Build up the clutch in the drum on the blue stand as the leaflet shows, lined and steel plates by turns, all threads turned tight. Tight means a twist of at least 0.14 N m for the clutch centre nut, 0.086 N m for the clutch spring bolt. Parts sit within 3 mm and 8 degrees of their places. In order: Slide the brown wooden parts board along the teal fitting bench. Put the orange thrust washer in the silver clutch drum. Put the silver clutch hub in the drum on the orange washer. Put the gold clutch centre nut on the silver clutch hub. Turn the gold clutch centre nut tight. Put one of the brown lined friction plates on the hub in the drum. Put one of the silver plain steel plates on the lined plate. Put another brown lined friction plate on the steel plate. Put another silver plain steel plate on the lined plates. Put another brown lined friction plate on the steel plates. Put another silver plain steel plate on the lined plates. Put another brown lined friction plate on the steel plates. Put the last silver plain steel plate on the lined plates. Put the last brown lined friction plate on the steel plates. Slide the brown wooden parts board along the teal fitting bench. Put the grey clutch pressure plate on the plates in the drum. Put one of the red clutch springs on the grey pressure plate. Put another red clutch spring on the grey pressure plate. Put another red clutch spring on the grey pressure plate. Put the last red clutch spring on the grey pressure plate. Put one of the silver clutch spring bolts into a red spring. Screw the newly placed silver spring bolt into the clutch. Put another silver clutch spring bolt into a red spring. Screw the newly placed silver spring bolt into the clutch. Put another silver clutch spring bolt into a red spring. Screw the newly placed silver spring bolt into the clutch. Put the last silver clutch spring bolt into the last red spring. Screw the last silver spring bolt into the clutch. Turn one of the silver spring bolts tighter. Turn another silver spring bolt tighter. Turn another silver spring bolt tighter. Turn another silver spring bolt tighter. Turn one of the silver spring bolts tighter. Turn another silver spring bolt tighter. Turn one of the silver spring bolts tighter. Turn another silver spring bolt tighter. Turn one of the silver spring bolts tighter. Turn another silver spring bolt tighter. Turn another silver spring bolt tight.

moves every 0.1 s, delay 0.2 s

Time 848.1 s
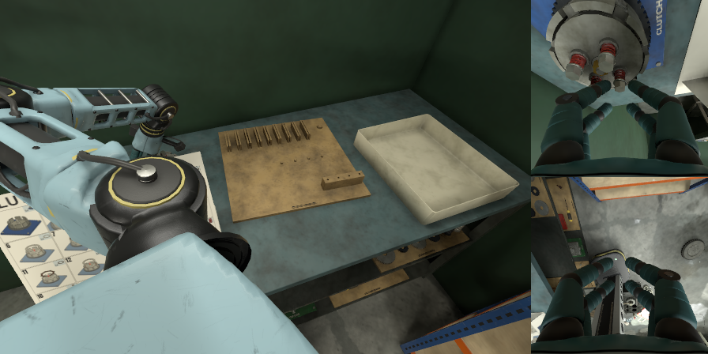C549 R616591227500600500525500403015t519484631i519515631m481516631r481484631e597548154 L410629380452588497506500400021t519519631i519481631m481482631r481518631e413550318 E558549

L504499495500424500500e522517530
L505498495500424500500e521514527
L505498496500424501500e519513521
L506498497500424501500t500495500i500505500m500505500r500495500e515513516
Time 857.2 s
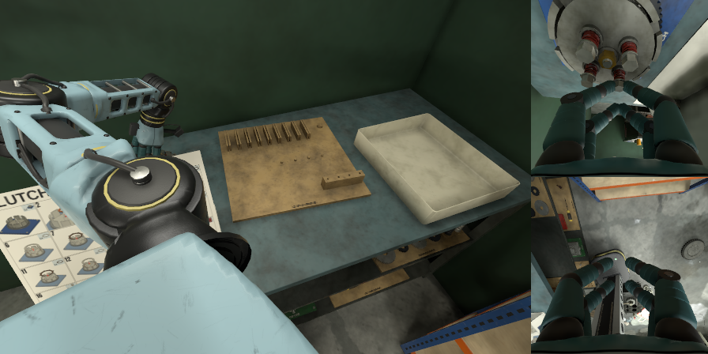C549 R616590227500600500525500403015t519484631i519515631m481516631r481484631e597548154 L411629378458587475550500414006t518511630i519488630m481495630r481505630e417552323 E558549

L499500500500511499500t500480490i500533478m500532477r500468477
hold
Lt500482491i500531481m500529480r500471480
Lt500480490i500533478m500532477r500468477
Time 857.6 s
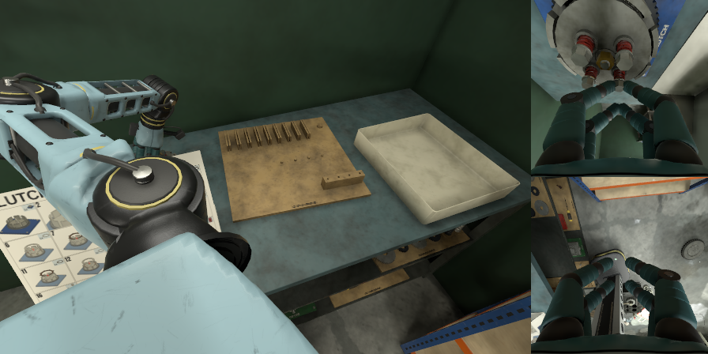C549 R616590227500600500525500403015t519484631i519515631m481516631r481484631e597548154 L410629379456587481540500408007t519511630i519488630m481495630r481505630e415551322 E558549

hold
hold
L500499500500508500500
L500499500500515500500e494499491
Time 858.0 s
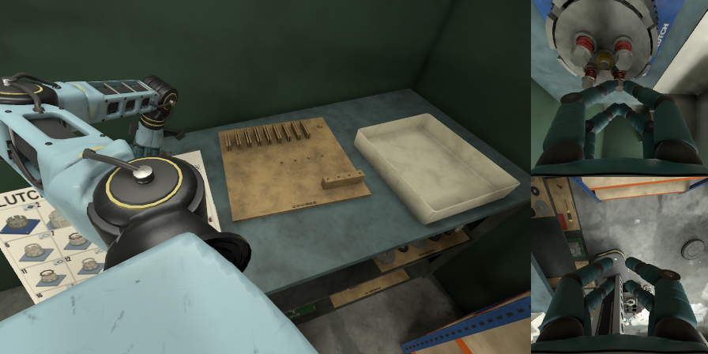C549 R616590227500600500525500403015t519484631i519515631m481516631r481484631e597548154 L410629379456588481539500408006t519511630i519488630m481495630r481505630e415550322 E558549

L500499500501515500500
hold
Lt500482491i500531481m500529480r500471480
Lt500480489i500534477m500532476r500468476
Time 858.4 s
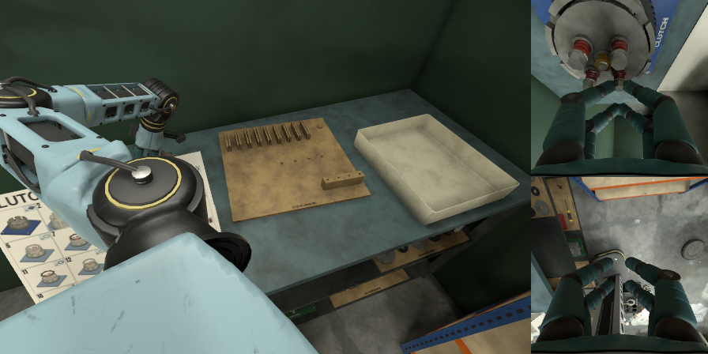C549 R616591227501600500525500403015t519484631i519515631m481516631r481484631e597549153 L410630379453588487527500404007t519511630i519488630m481495630r481505630e414551319 E558549

hold
hold
L500500500500505500500t499480490r500468477
L500500500500510500500
L500499500500514500500
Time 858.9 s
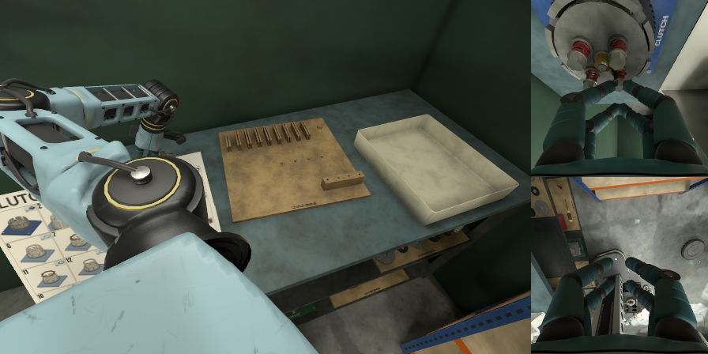C549 R616591227500600500525500403015t519484631i519515631m481516631r481484631e597549153 L410630379453588488525500403006t519511630i519488630m481495630r481505630e414551319 E558549

L500499500500515500500
hold
hold
L500499500500503500500
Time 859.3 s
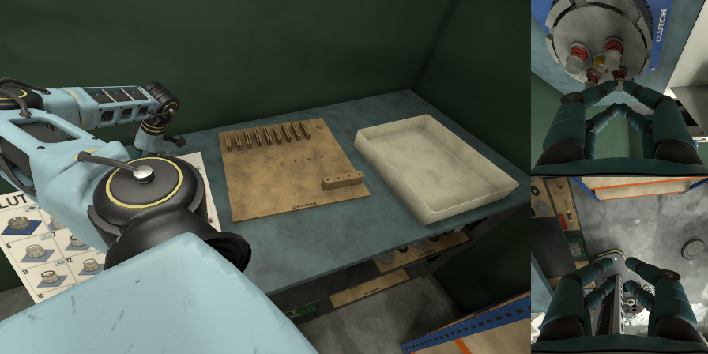C549 R616591227500600500525500403015t519484631i519515631m481516631r481484631e597549153 L410630380452587495511500401007t519511630i519488630m481495630r481505630e413550317 E558549

hold
hold
hold
L500499500500507500500
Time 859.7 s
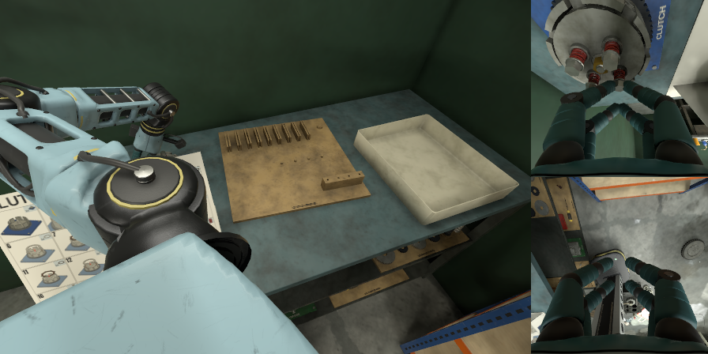C549 R616591227500600500525500403015t519484631i519515631m481516631r481484631e597549154 L410630380452587496509500400007t519511630i519488630m481495630r481505630e413549317 E558549

L500499500500513500500
L500499500500513500500
hold
hold
hold
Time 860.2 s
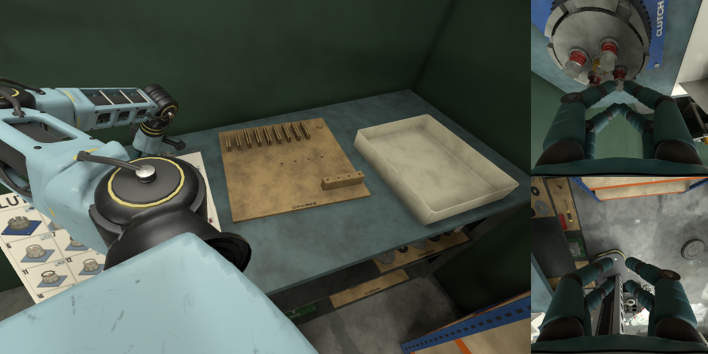C549 R616591227500600500525500403015t519484631i519515631m481516631r481484631e597549153 L410630380451587501498500400007t519511630i519488630m481495630r481505630e412548315 E558549

hold
Lt500485493i500527484m500525484r500475484
Lt500495498i500510496m500509496r500491496
Lt500501500i500499500m500499500r500501500
Lt500503500i500497500m500497500r500503500
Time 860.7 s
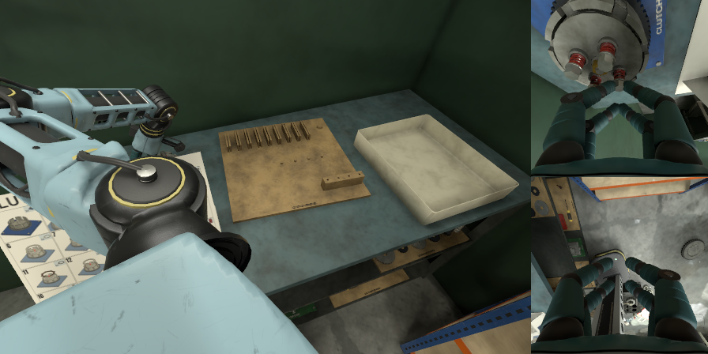C549 R616591227500600500525500403015t519484631i519515631m481516631r481484631e597549153 L410630380451587502496500400009t519512630i519487630m481494631r481506631e412548315 E558549

Lt500505500i500495500m500495500r500505500
Lt500507500i500493500m500490500r500511500
Lt500507500m500490500
Lt500502500i500498500
Lt500499500r500504500
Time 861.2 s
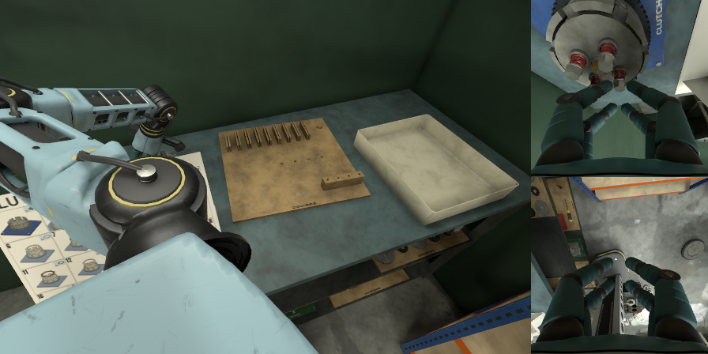C549 R616591227500600500525500403015t519484631i519515631m481516631r481484631e597549153 L410630380451587502496500400022t519519630i519481631m481486631r481514631e412548315 E558549

Lt500498500
Lt500499501
Li500501501
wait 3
L500500497500478500500e505509510
